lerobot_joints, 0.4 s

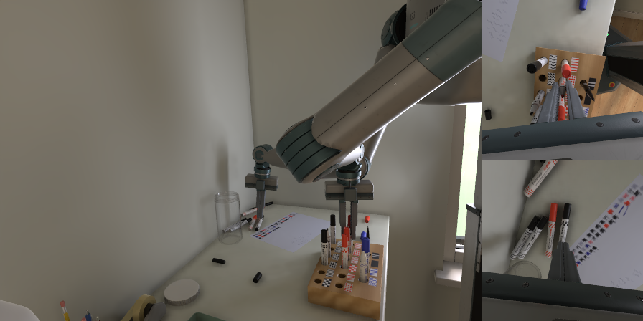R joints 15 1 23 86 -3 -94 74, 556 -400 55, 12 -2 -99, -98 13 -12, 0. L joints 55 -1 -114 108 49 -83 24, 273 -104 104, 0 0 -100, -100 9 0, 15. Torso joints 921. Base. Camera 476 742 530, 12 -97 -21, -99 -11 -8
{"right_j1.pos": 15.5, "right_j2.pos": 1.3, "right_j3.pos": 23.4, "right_j4.pos": 86.3, "right_j5.pos": -3.0, "right_j6.pos": -94.1, "right_j7.pos": 73.8, "right_grip.pos": 0, "left_j1.pos": 54.5, "left_j2.pos": -1.5, "left_j3.pos": -113.8, "left_j4.pos": 107.6, "left_j5.pos": 49.0, "left_j6.pos": -82.8, "left_j7.pos": 24.1, "left_grip.pos": 12, "t1.pos": 920.5, "forward.pos": 0.0, "left.pos": 0.0, "turn_left.pos": 0.0}

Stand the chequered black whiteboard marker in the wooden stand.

{"right_j1.pos": 15.9, "right_j2.pos": 1.4, "right_j3.pos": 23.6, "right_j4.pos": 80.9, "right_j5.pos": -3.0, "right_j6.pos": -89.2, "right_j7.pos": 73.9, "right_grip.pos": 17, "left_j1.pos": 54.4, "left_j2.pos": -1.4, "left_j3.pos": -113.9, "left_j4.pos": 107.4, "left_j5.pos": 48.9, "left_j6.pos": -82.5, "left_j7.pos": 23.9, "left_grip.pos": 8, "t1.pos": 920.3, "forward.pos": 0.0, "left.pos": 0.0, "turn_left.pos": 0.0}
